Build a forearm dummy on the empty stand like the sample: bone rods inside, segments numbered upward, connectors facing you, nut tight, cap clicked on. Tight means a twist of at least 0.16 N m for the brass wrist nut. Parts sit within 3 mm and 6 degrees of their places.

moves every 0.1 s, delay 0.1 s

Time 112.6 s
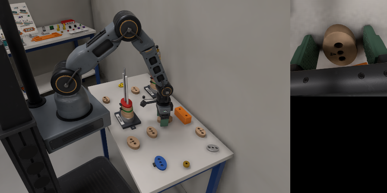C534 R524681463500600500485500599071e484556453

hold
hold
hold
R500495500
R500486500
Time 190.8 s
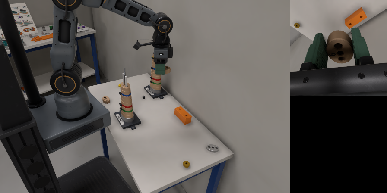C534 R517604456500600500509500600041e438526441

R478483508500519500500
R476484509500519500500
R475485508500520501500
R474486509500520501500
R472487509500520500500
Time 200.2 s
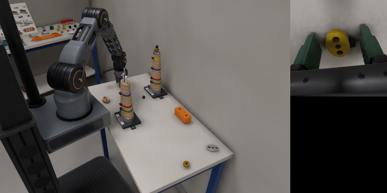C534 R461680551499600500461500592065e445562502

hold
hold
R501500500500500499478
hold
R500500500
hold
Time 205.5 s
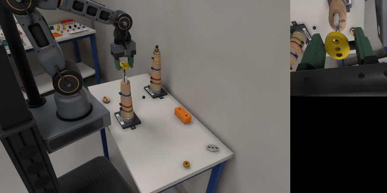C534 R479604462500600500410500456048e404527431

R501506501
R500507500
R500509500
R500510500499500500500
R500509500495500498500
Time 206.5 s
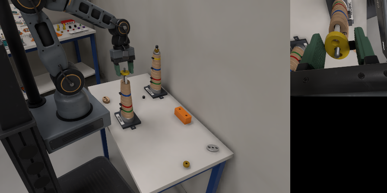C534 R479613463510597479410500457049e410526431

R500511500482500492500
R500510500482500492500
R500507501483500492500
R499503501485500493500
R500503501489500495500
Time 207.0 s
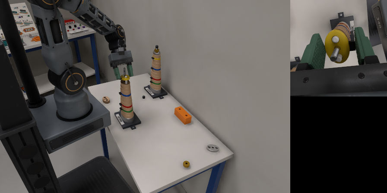C534 R479617463524583450410500457049e421525436

R500505500492500496500
R500508500
R500510500
R500507500
hold
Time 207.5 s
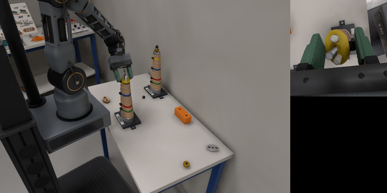C534 R479621463528576442410500457049e426525443

hold
R500501500500500500514
R500501500500500500512
hold
R500500500
hold
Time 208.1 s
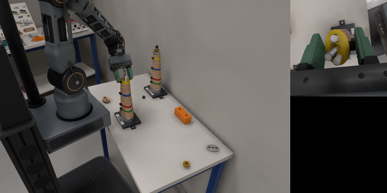C534 R479621463528577442410500457050e426525443

hold
R499498501
R496491508
R492482517
R485475528
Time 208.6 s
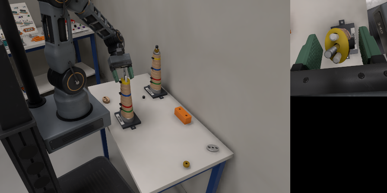C534 R478620464528577442410500457061e426525442

R480476536501500501500
R474489543505500503500
R471507545509500505500
R472527540512500506500
R475541533513500507500
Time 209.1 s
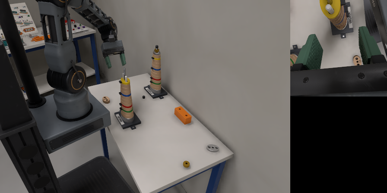C534 R467613483526581447410500456061e426525445

R478549525514499508500
R480553521515497508500
R482555518516496508500
R483556517516496508500
R483556516516496508500
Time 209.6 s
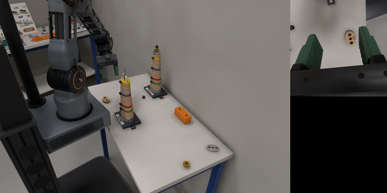C534 R455637497516594470412500453061e429527458

R483555516515496508500
R483553515514497508500
R484549513512497507500
R488539509509497505500
R492529506507498504500
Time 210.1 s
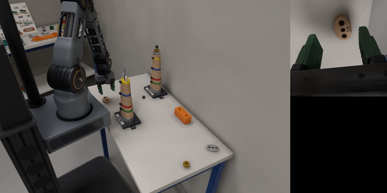C534 R446665505504600494415500448061e435536478

R496516503
R499506500
hold
hold
R501508499
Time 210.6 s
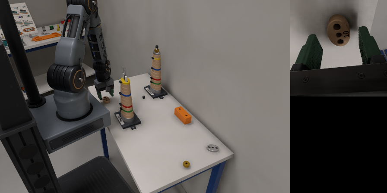C534 R444673507500600500416500446061e437541485

R501516499500499500500
R501518499
R500513499
R500507499
hold
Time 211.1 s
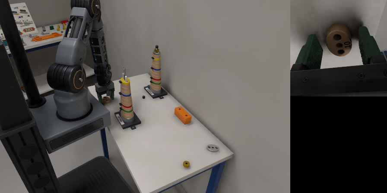C534 R444679506500600500416500445061e439546490

hold
R500500500
R500500500500500500472
hold
hold
hold
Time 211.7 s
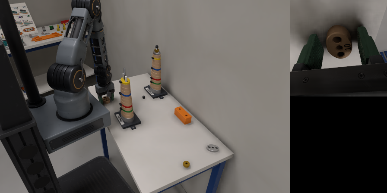C534 R445680506500600500416500445053e440546490

hold
hold
R500498500
R500490500
R500480500
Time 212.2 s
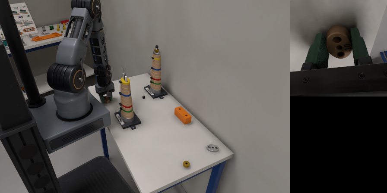C534 R444679506500600500416500445038e440546490

R502470498
R503464496
R505464494
R505470493
R504483496
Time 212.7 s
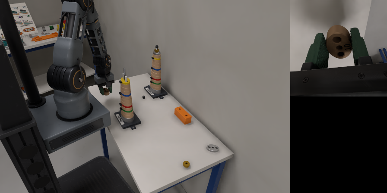C534 R446663504500600500416500445038e436535476

hold
hold
R500500500
R501497499500501500500
R504486495
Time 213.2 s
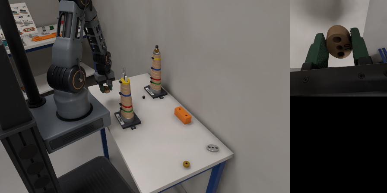C534 R447660504500600500416500445038e435533471

R508473491500501500500
R512461486500502500500
R514456483500502500500
R516453481500502500500
R517454481500502500500
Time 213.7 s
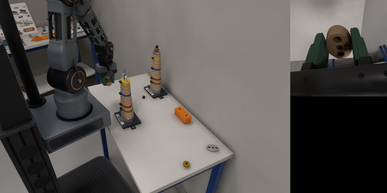C534 R452643497500600500415500448038e430526453

R518453480499502500500
R518454479499502500500
R518454479499502500500
R519455479499502500500
R520455478499502500500
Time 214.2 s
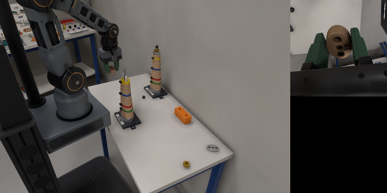C534 R462618487500600500413500451038e416525431

R520457476500502500500
R523460473500502500500
R526466469499502499500
R527484468499502499500
R524501470499502500500
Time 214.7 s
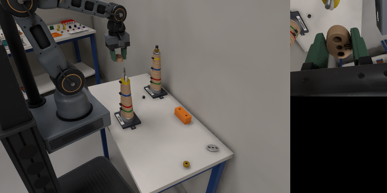C534 R473598473500600501411501455038e405528426

R517512479
R509515489
R503511496
hold
hold
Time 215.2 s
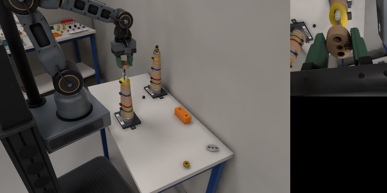C534 R479603465500600500410500456038e405527431

hold
R501502501500501500509
R501505501
R500506500500501500500
R500507500
R500508500
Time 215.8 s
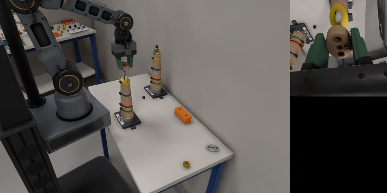C534 R479605465500600500410500457039e406527431

R500510500
R500513500
R500515500
R500515500
R500514500
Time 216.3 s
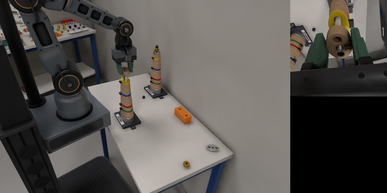C534 R479612465500600500410500457039e409526432

R500515500
R501516500
R501514500
R500511500
R500507500
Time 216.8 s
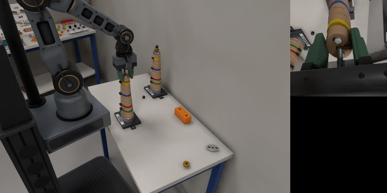C534 R479619465500600500410500457039e413525434

hold
hold
R500500500500500500515
hold
hold
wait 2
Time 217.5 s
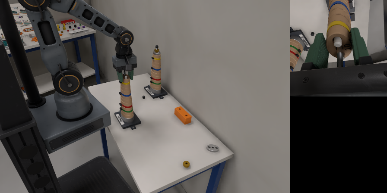C534 R479620465500600500410500457042e414525435

hold
R501498499500501500500
R502490494500504500500
R504481488500508500500
R510477477500513500500
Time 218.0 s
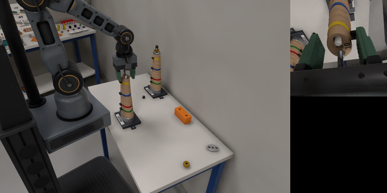C534 R480618463500600500408500461054e413525434

R516479468500516500500
R522485463500518500500
R524492464499519500500
R527500466499519500500
R529505469499519500500
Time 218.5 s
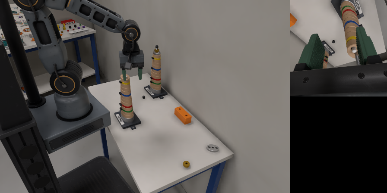C534 R490610447500600500400500490054e411526437

R531510472499519500500
R532513475500519500500
R533516479500519500500
R532517482499519500500
R532518484499519499500
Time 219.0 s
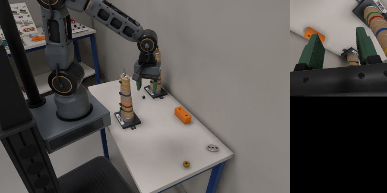C534 R505616434499600501403499524054e429525438

R532519485499519499500
R531520487500519500500
R532521488500519500500
R531521490500519499500
R531520491499519499500
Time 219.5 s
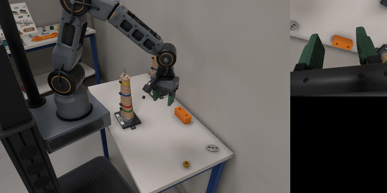C534 R522626426499600500417499556054e449529436

R531521491500519500500
R531522491500518500500
R530522492500518500500
R531522493500519499500
R531523493500519499500
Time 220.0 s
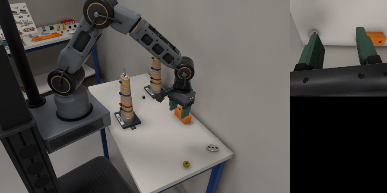C534 R538637422499600500441499580054e467538432

R531523493500519500500
R532524493500519500500
R532525493499518499500
R532526494499518499500
R533527494500519500500
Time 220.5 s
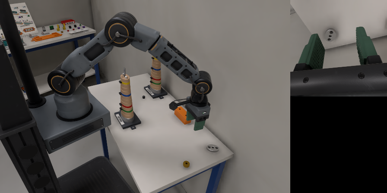C534 R554650418500600500471500596054e482552429

R534529494500519500500
R533531494500518499500
R531533495500517499500
R528533496500517499500
R521529497500513500500
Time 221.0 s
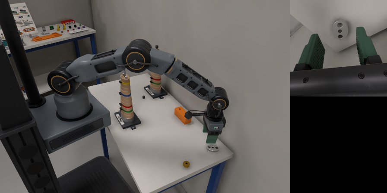C534 R571666415499600500504500600054e495575427

R512523499500509499500
R506514500500505499500
R502505500
hold
hold
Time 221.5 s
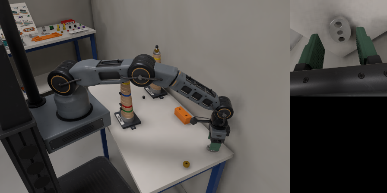C534 R576674414500600500516500599054e499589426

R500506501
R500511502
R500514502
R500512501
R500511500
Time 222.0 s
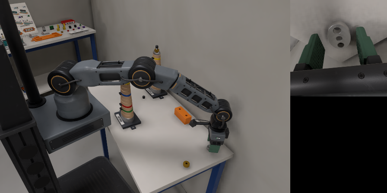C534 R576678415500600500516500599054e500591426

R500509500
hold
hold
hold
R500500500500500500478
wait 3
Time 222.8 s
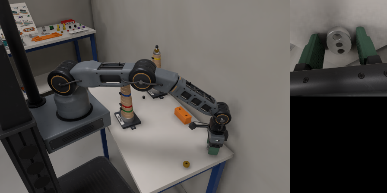C534 R575681415500600500516500599054e500594426

hold
hold
hold
hold
R500494500
R500483500
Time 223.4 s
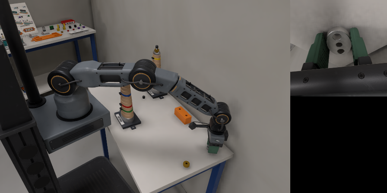C534 R575681415500600500516500599037e500594426

R495471503500502500500
R486464508500505500500
R480463512500507500500
R478468513500507501500
R483478510500505501500
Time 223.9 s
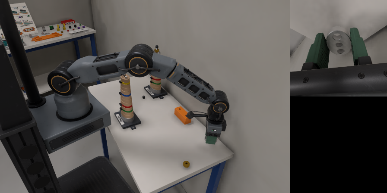C534 R571667417501600500522500598037e496577428

R491491505
hold
hold
R500499500500501500500
hold
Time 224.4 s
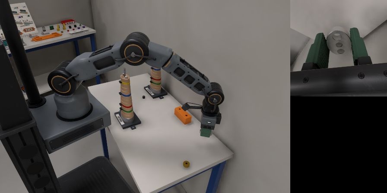C534 R566662420500600500526500597037e493569429

hold
R491490506500503500500
R480479513500506500500
R470469518500509500500
R465466520500510500500
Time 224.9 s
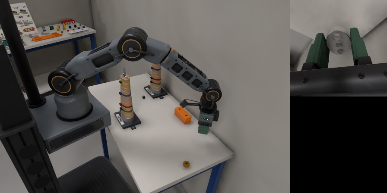C534 R563658423500600500531500595037e490563431

R463465521500511501500
R463464521501512501500
R462464521501513501500
R462464520500513501500
R462464520500513501500
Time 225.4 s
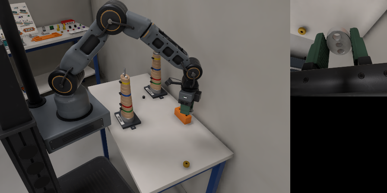C534 R544639433501600500550500587037e472542436

R463462519500513501500
R463462518500513501500
R463462518500513501500
R462463518501512501500
R461463518501512501500
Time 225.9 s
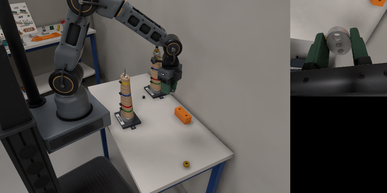C534 R525620443500600500568500573037e450529440

R461466518500512501500
R459468519500512501500
R457473521500511501500
R455477523500511501500
R454484525500510501500
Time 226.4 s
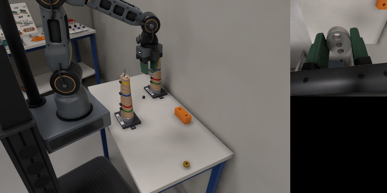C534 R504602453501600500582500557037e424525439

R454490525501509501500
R457500524501507501500
R462508521500505501500
R476515513
R489516506
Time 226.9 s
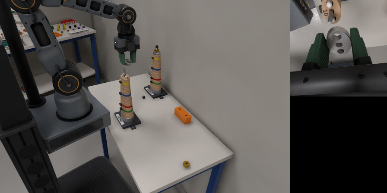C534 R481599465501600500590500544037e406527431

R497511502
R500504501
hold
hold
hold
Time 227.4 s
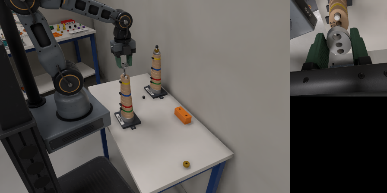C534 R478604467500600500590500544037e406527431

R499502500500500500509
R499504501
R500505501
R500506500
R500508500
R500509500
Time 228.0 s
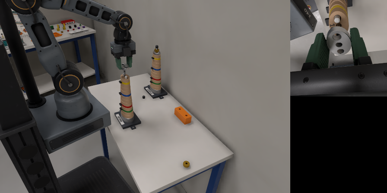C534 R478606467500600500590500544037e407527431

R500512500
R500514500
R500514500
R500513500
R500512500
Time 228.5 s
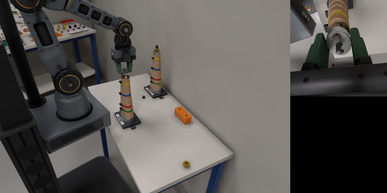C534 R478612467500600500590500544038e410526432

R500510500
R500505500
hold
hold
R500500500500500500514
R500500500500500500512
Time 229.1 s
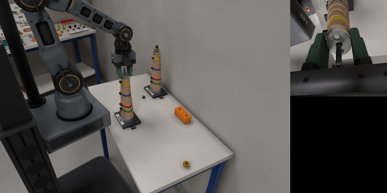C534 R478617467500600500590500544038e412526433

hold
hold
R500498500
R501487498500497500500
R501474495500493500500
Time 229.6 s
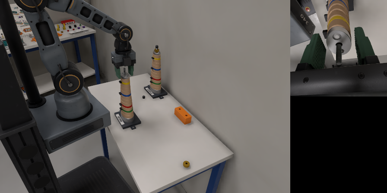C534 R478616467500600500590500544050e411526433

R504464485500489500500
R507463473500487500500
R512475460500484500500
R516491451500483500500
R520506449499482500500
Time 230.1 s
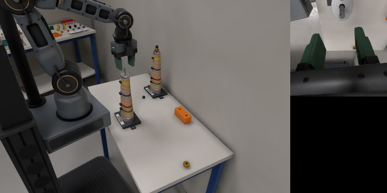C534 R481601456500600500579500561050e402528433

R522516450499482500500
R525524453499481500500
R528528456499480500500
R531532461499480499500
R533534465499480499500
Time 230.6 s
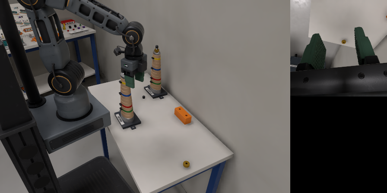C534 R493609431499600501554500584050e416525440

R535536470499480499500
R536537473499480499500
R537539476499480500500
R538539478499480500500
R539540479500480499500
